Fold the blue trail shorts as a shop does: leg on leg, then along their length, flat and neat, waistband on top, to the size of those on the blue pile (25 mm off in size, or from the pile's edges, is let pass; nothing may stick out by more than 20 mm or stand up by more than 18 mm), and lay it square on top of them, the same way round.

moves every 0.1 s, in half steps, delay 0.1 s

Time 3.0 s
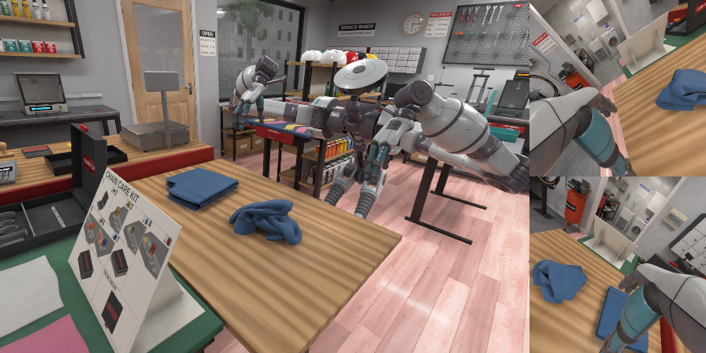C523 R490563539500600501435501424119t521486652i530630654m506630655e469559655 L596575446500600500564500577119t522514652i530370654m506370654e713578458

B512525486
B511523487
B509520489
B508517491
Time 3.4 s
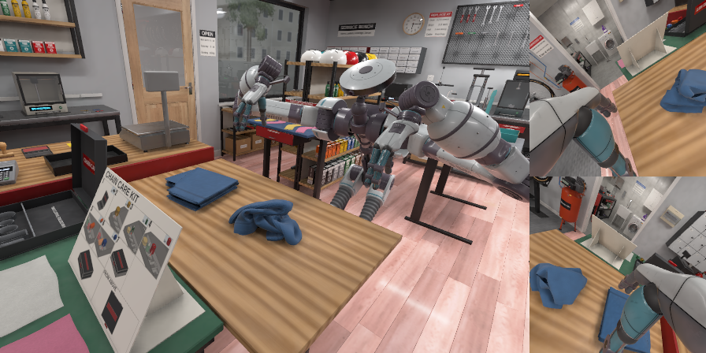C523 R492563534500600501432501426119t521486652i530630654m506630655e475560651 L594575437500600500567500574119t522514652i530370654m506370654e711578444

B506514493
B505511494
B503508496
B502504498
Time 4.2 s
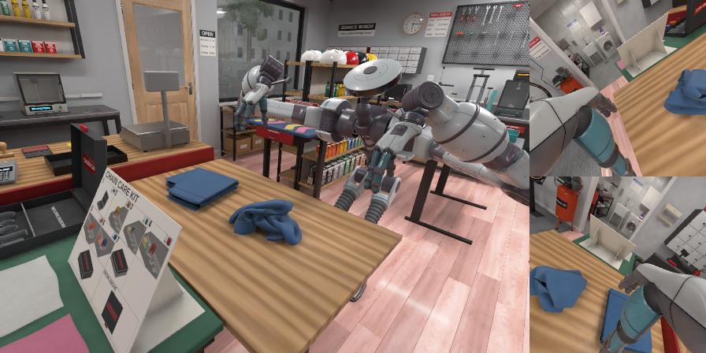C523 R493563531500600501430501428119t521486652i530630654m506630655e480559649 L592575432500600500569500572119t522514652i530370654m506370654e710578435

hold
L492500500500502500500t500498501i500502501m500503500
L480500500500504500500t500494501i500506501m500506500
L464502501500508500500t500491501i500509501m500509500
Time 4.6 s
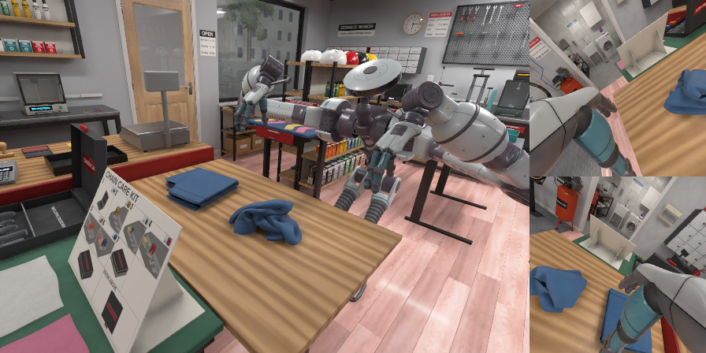C523 R493563531500600501430501428119t521486652i530630654m506630655e480559649 L592575431500600500570500572119t522513652i530371654m506370654e709578435

L451504502500512500500t500490501i500510500m500510500
L439508500500516500500t500490500i500509500m500511500
L426510499500520500500t499490500i500510500m500511500
L416516501500522500500t500489500i500510500m500511500
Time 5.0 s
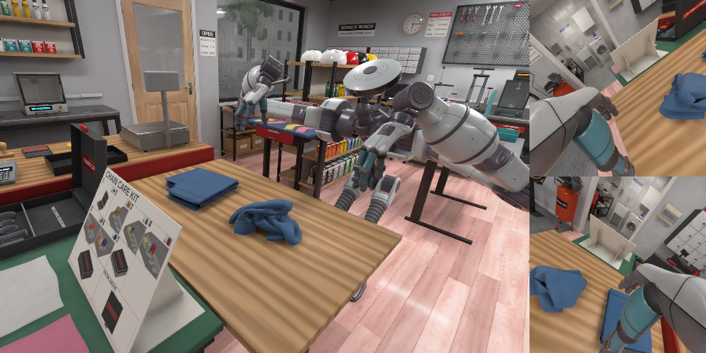C523 R493563531500600501430501428119t521486652i530630654m506630655e480559649 L582576432500600500575500566097t522501653i530384655m506383654e700580433

L413520502500524500500t500489500i500511500m500511500
L412526500498526502500t500489500i500510500m500511500e433516493
L414530499498526502500t500490500i500510500m500510500e440516496
L420534500500526502500t500497500i500504500m500505500e440516498
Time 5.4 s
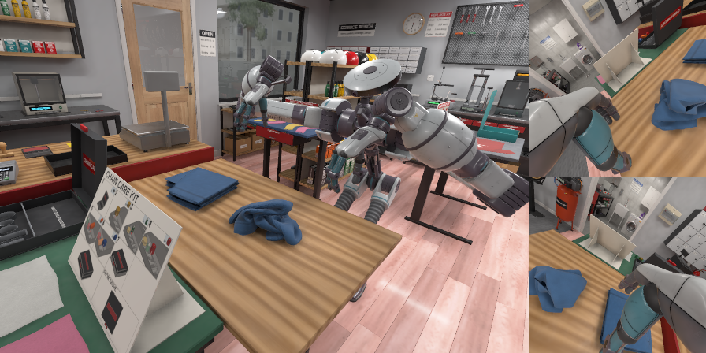C523 R493563531500600501430501428119t521486652i530630654m506630655e479560648 L563580431500600500586500551070t522488653i530397655m506397654e684583430

L425538501500526502500t500498500i500504500m500504500
L429542500500526502500t500498500m500502500
L433542502500524502500t500499500m500501500
L437544501498524502500t500491499i500507499m500504499
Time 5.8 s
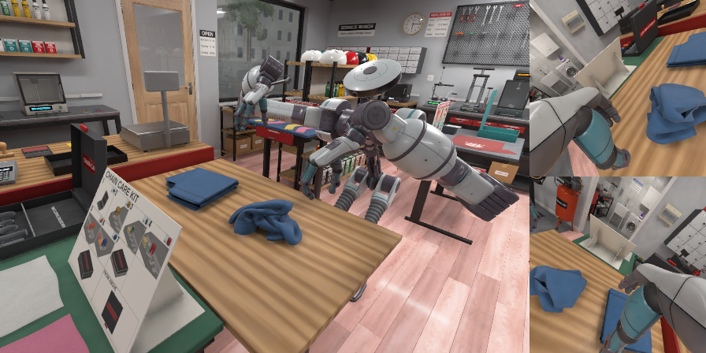C523 R493563531500600501430501428119t521486652i530630654m506630655e479560648 L546588431501600501594499533059t521483653i530403655m506404654e671587430

L443546499498526502500t500498500i500500499m499500500
L447548501500526500500i500498500m500499500
L451548500500524500500
L457552499500520502500
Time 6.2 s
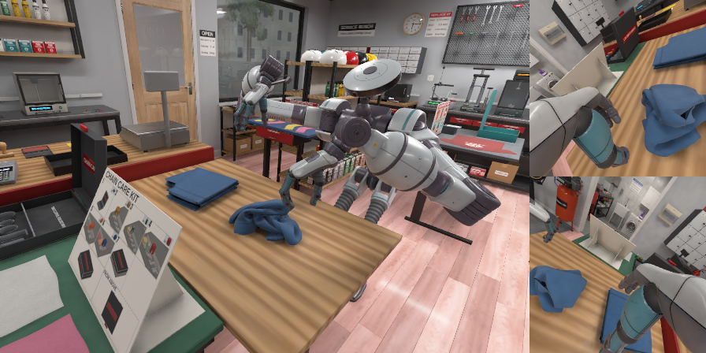C523 R493563531500600501430501428119t521486652i530630654m506630655e479560648 L534598432501600500599499515054t521479653i530405654m506404654e661593431

L461558500500516502500
L464566501500512500500e482528510
L467570501498510500500e484526509
L473570499498510502500e489526508
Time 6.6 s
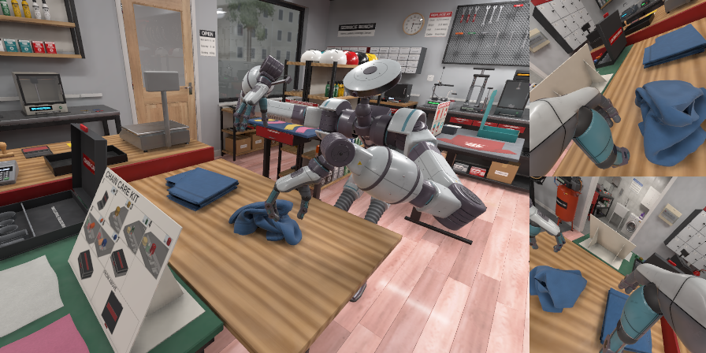C523 R493563531500600501430501428119t521486652i530630654m506630655e480560648 L525611431501600501600499502056t521480653i530404655m506404654e655598433

L478568501500510502500e492530510
L484556499500508502500
L490546500
L494530499500502500500
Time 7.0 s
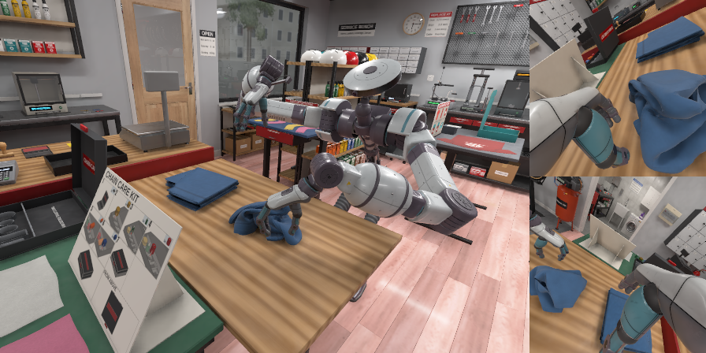C523 R493563531500600501430501428119t521486652i530630654m506630655e480559649 L520625431500600500600500495056t521480653i530404655m506404654e653604435

L496520501500502500500
L498510500
hold
hold
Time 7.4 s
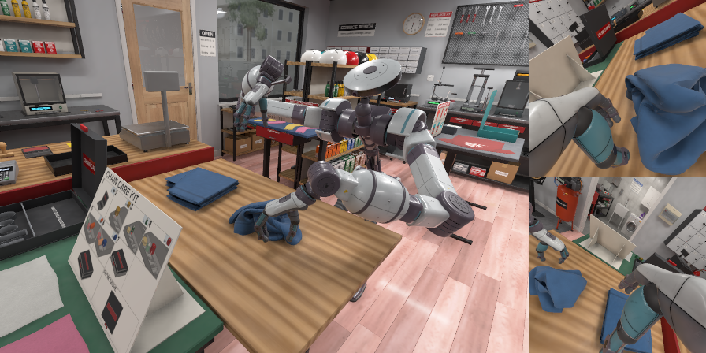C523 R493563531500600501430501428119t521486652i530630654m506630655e480559649 L519630431500600500600500493056t521480653i530404655m506404654e652607436

hold
L500502502t500497500i500503500m500503500
L501506504t500494500i500504500m500502500
L499510506500498500500t500499500i500501500m500501500
L500514510t500498500i500502500m500501500
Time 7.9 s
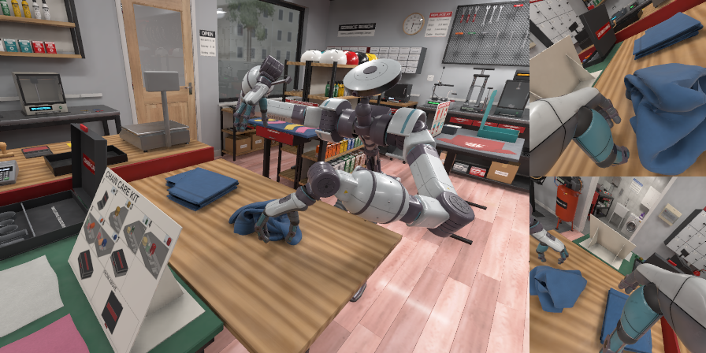C523 R493563531500600501430501428119t521486652i530630654m506630655e480559649 L519631432500600500600500494050t521476653i530406655m506406654e653607436

L501516514500496500500t500501500i500501500
L501514516i500501500
L502508518500498500500
L502504518
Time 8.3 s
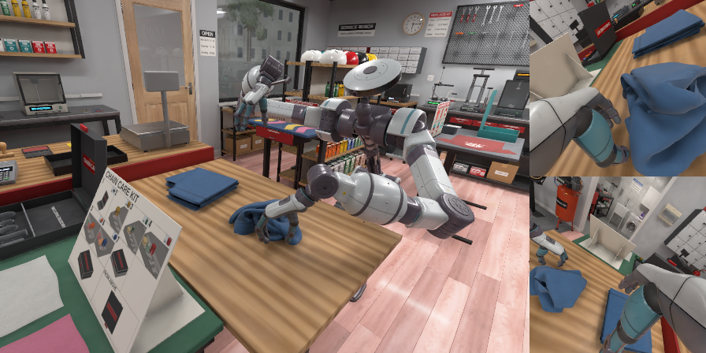C523 R493563531500600501430501428119t521486652i530630654m506630655e480559649 L519634435500600500600500496049t521477653i530407655m506406654e654609437

L502504518
L500502520
L501502522
L501502524
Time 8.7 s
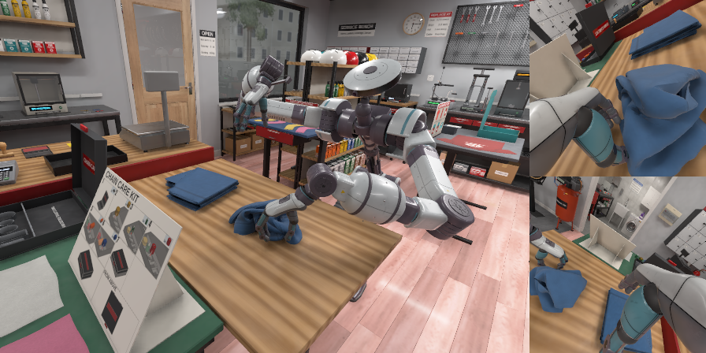C523 R493563531500600501430501428119t521486652i530630654m506630655e480559649 L519634439500600500600500496050t521477653i530407655m506406654e654610437

L502502522
L502500518
L501500514
L500500510
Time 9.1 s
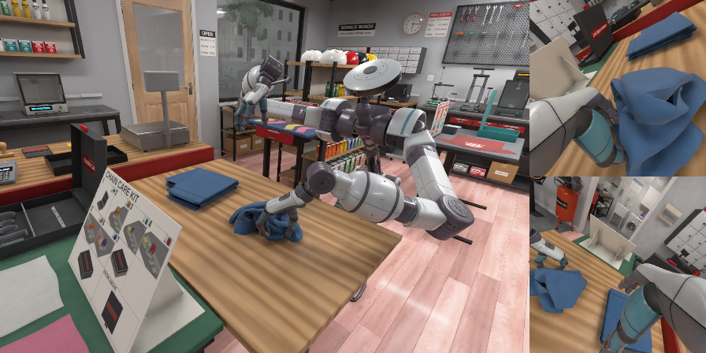C523 R493563531500600501430501428119t521486652i530630654m506630655e480559649 L519634443500600500600500496050t521477653i530407655m506406654e654611437

L501500506
hold
hold
hold
L500504500
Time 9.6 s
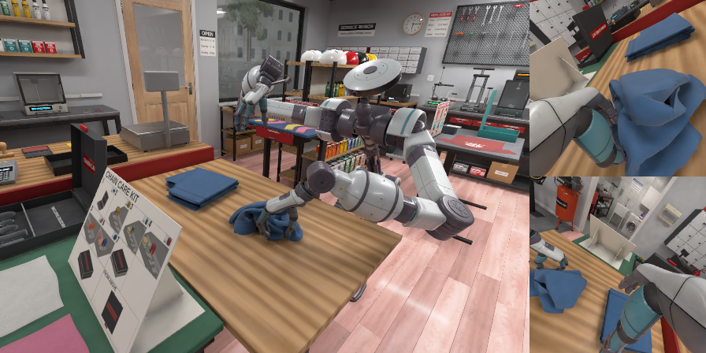C523 R493563531500600501430501428119t521486652i530630654m506630655e480559649 L520635444500600500600500496050t521477653i530407655m506406654e654611437

L498506502
L498510502
L499510504t500500499
L501512504
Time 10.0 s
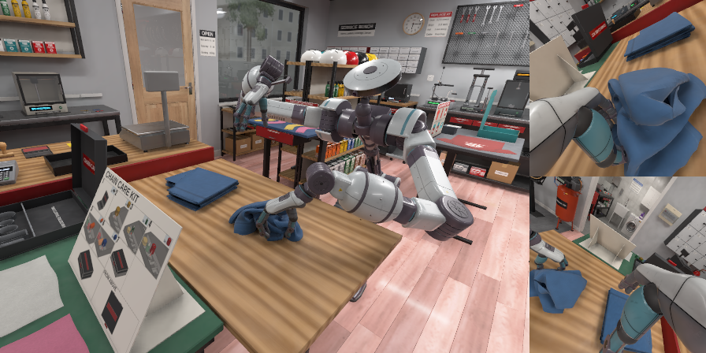C523 R493563531500600501430501428119t521486652i530630654m506630655e480559649 L519636445500600500600500496050t521477653i530407655m506406654e654612438

L501512504
L500510502
L498508502
Lt501501501
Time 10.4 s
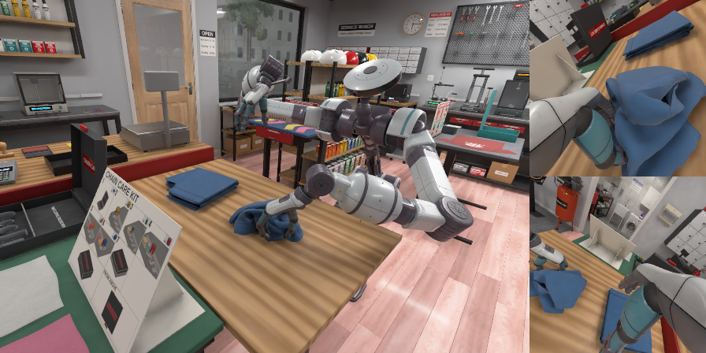C523 R493563531500600501430501428119t521486652i530630654m506630655e480559649 L520637445500600500600500496050t520477652i530407655m506406654e655613438

L500508500
L500508500t502500501
Lm500501501
Lm500500501
Lt501497500i500504500m500503500
L500506500t501495500i500505500m500505500
Li500505500m500505500
Li500505500m500505500
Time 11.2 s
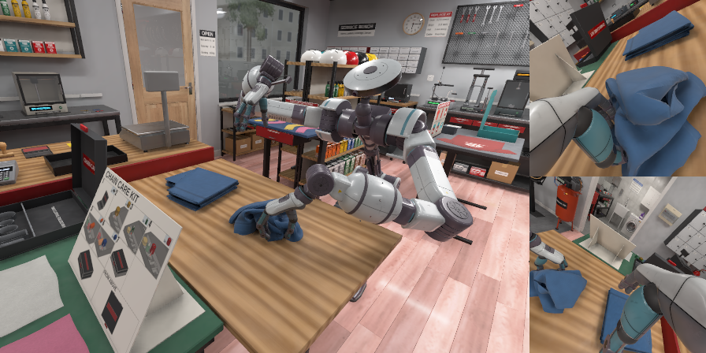C523 R493563531500600501430501428119t521486652i530630654m506630655e480559649 L519637445500600500600500496046t520476653i530410655m506409655e655613438

Lt501496500i500505500m500505500
Lt501496500i500505500m500505500
Lt501495500i500506500m500505500
Lt500495500i500506500m500505500
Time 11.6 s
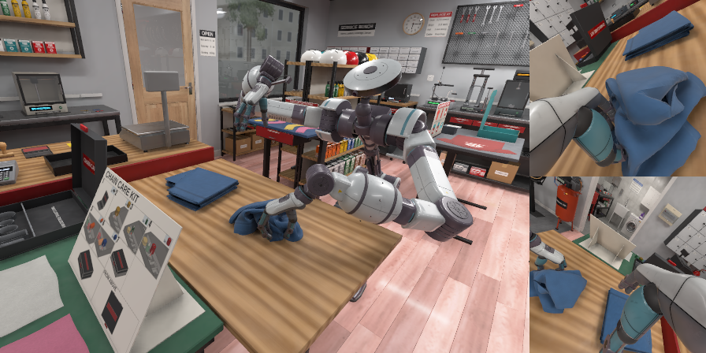C523 R493563531500600501430501428119t521486652i530630654m506630655e480559649 L519637446500600500600500496038t521473653i529415655m506415655e655613438

L498506500t500495500i500506500m500505500
Lt500494500i500507500m500505500
Lt501494500i500507500m500506500
Lt501493500i500508500m500506500
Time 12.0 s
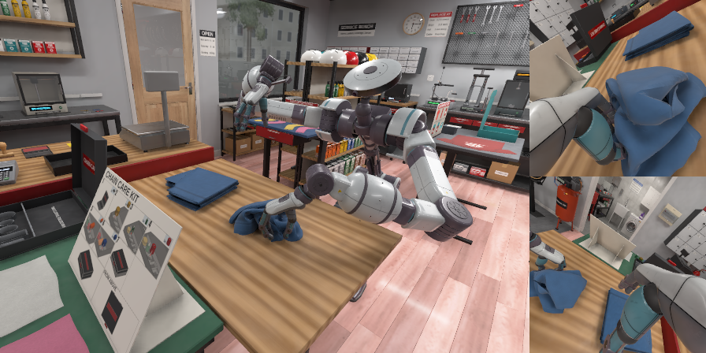C523 R493563531500600501430501428119t521486652i530630654m506630655e480559649 L519637446500600500600500496029t521470654i529421655m506421655e654613438

Lt501493500i500509499m500506500
Lt501493500i500510499m500506500
Lt500498499i500509498m500506499
Li500508499m500506499
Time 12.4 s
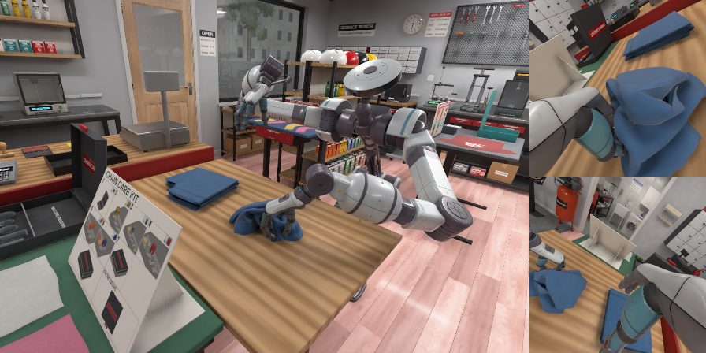C523 R493563531500600501430501428119t521486652i530630654m506630655e480559649 L519637446500600500600500496017t521466654i529429656m506428655e654613438

Li500508499m500506499
Lm500505500
Lm500505500
Li500504499m500505500
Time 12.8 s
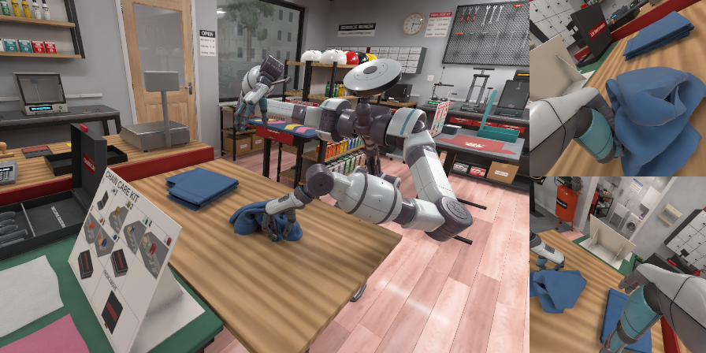C523 R493563531500600501430501428119t521486652i530630654m506630655e480559649 L519637446500600500600500496011t521467653i530436655m506434654e654613438

Lt501490499i500507498m500502499
Lt502479495i499514495m500504497
Lt503469490i499520491m501508495
Lt503470490m501508496
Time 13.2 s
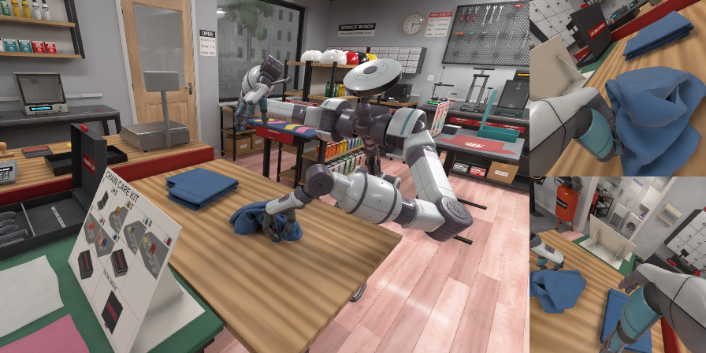C523 R493563531500600501430501428119t521486652i530630654m506630655e480559649 L519637446500600500600500496003t521463653i529441654m506438654e654613438

hold
Lm500506497
Lt503471490m500507497
hold
L500502498t503470490
L499496496m501507496e501490496
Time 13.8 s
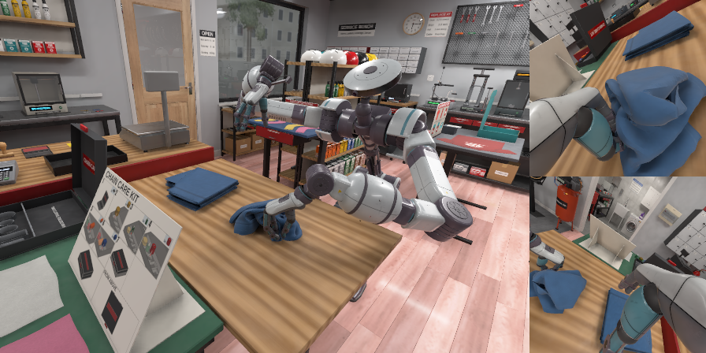C523 R493563531500600501430501428119t521486652i530630654m506630655e480559649 L519637446500600500600500496000t521461653i529440654m506441653e654613438

L500486492
L500472488t503470489
L501460485500498500500m500508496
L503448485500496500500
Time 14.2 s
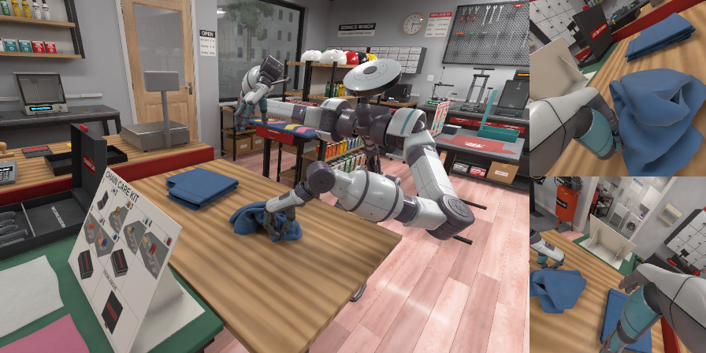C523 R493563531500600501430501428119t521486652i530630654m506630655e480559649 L519633444500600500600500496000t521460653i529439654m507441653e654610437

L503440487500494500500
L504438489500492500500
L502440491500490500500
L502438491500490500500
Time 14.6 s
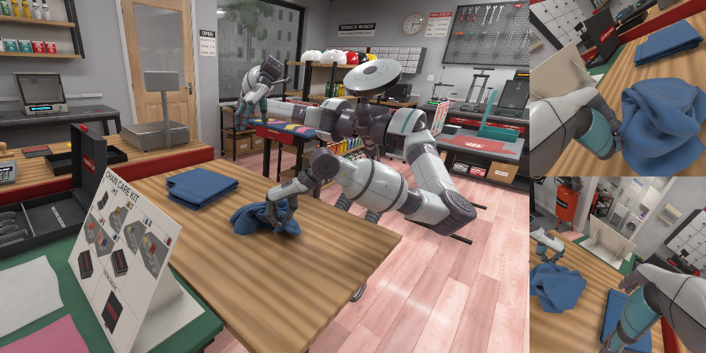C523 R493563531500600501430501428119t521486652i530630654m506630655e480559649 L520621441500600500600500501000t521460653i529439654m506442653e653605436

L504438491500490498500e492464491
L505438493500490498500e492462491
L503438493500490500500e493466493
L503438495500490500500
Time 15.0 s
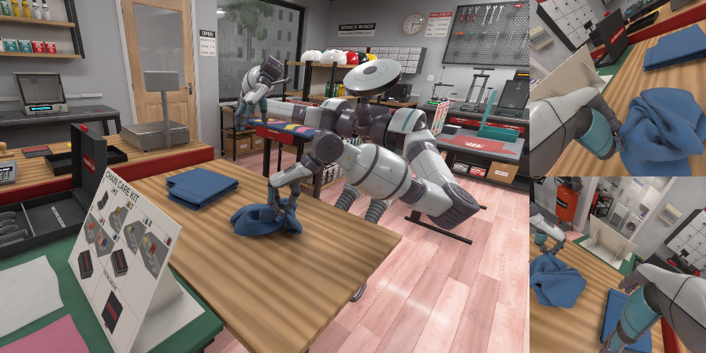C523 R493563531500600501430501428119t521486652i530630654m506630655e480560649 L521608440500600500600500509000t521460653i529439654m506442653e651598434

L503440495500490500500
L502448498500492500500
L502456498500494500500
L502470500
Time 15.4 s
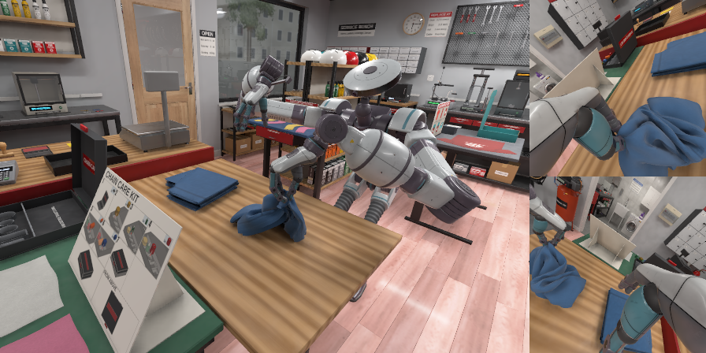C523 R493563531500600501430501428119t521486652i530630654m506630655e480559649 L521596439500600500599500516000t521460653i529439654m506442653e649592433

L500480500500498500500
L500492500500498500500
hold
hold
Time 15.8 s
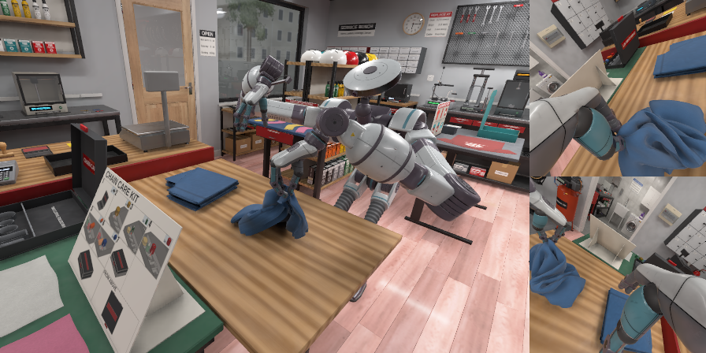C523 R493563531500600501430501428119t521486652i530630654m506630655e480559649 L522592439500600500599500517000t521460653i529439654m506442653e648590433

hold
hold
hold
hold
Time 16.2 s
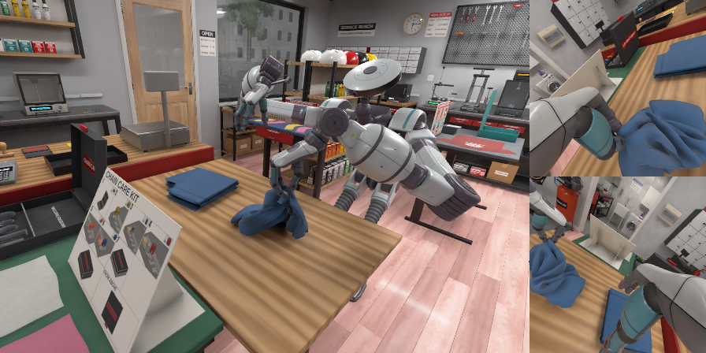C523 R493563531500600501430501428119t521486652i530630654m506630655e480559649 L522592439500600500599500517000t521460653i529439654m506442653e648590433

hold
hold
hold
L500498500
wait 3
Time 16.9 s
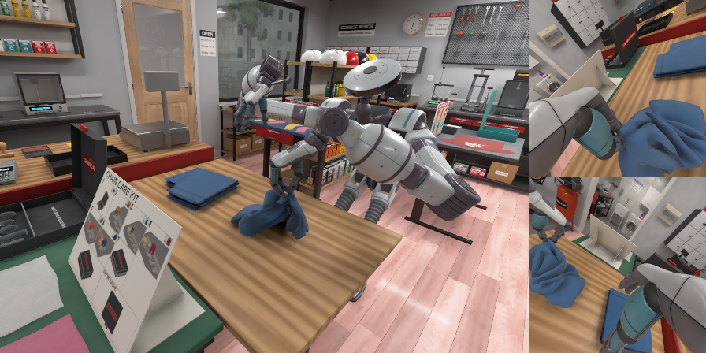C523 R493563531500600501430501428119t521486652i530630654m506630655e480559649 L522592439500600500599500517000t521460653i529439654m506442653e648590433

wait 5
L500492502
L503486504502498502500
L504476507503496504500
L504466509503494504500
L504454511503494504500
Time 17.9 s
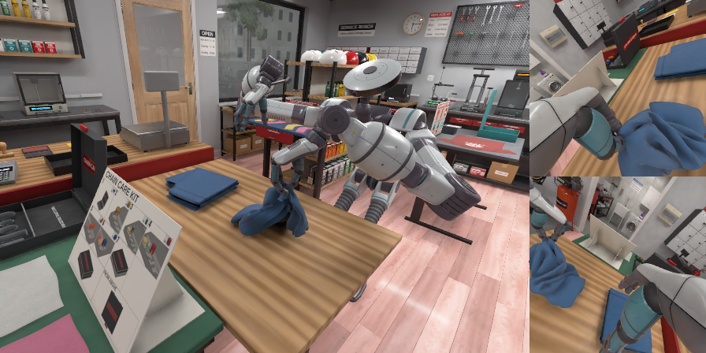C523 R493563531500600501430501428119t521486652i530630654m506630655e480559649 L522590439499600501598501519000t521460653i529439654m506442653e648589433

L505446515503492505500e499474496
L506434517506490507500e499470496
L508426519506488507500e495466497
L508418521506488507500
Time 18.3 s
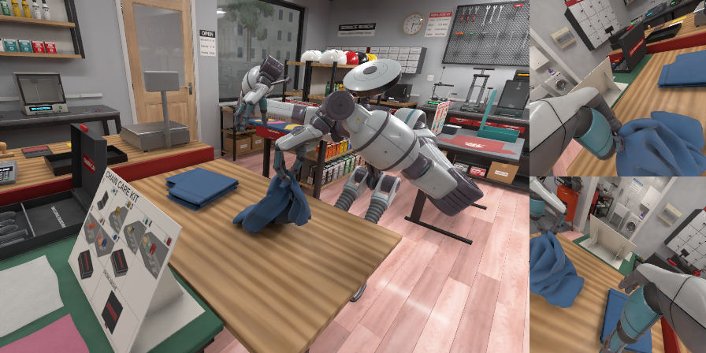C523 R493563531500600501430501428119t521486652i530630654m506630655e479560648 L523578442495600503597505525000t521460653i529439654m506442653e648584432

L508418519506488509500
L508416517506488509500
L507416515508488509500
L507414515508488509500
